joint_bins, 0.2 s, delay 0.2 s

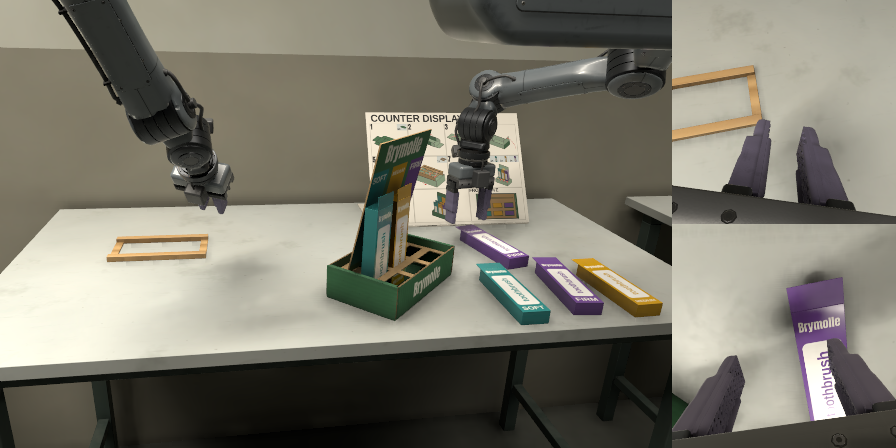R joints 51 21 -73 70 -76 -34 -63, 476 -125 75, 0 0 -100, 21 -98 0, 74. L joints 14 87 -73 112 13 -16 -116, 392 438 147, 68 -13 -72, -33 -93 -14, 26. Torso joints 578. Base. Camera -641 396 481, 92 -18 -34, -18 -98 3

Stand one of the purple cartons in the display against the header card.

125 142 126 144 129 130 130 201 128 129 128 128 128 129 128 71 128 128 128 128
